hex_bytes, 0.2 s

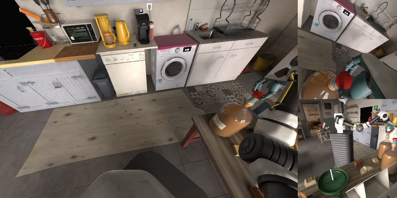R 542 376 351, 0 100 1, 22 -1 97, 40, tips 15 16 124, 24 72 125, 6 71 125, -10 43 56, -22 42 51. Base. Camera 764, -3 75 66, 100 3 0

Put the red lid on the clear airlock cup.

80080080080080080084F7F77C0801804846800800845803800800800800800800800800800
